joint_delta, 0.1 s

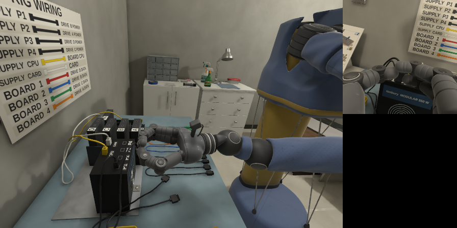R joints 70 -4 115 114 -33 -24 24, 464 -950 989, 17 -99 3, -98 -16 15, 0, tips 0 -14 158, 15 0 155, -15 16 162. Torso joints 684. Base. Camera 787 -902 1231, -91 9 -41, 7 100 7

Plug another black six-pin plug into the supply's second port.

R474531499467469510524500t500512492i500498498m500484491 B500500500
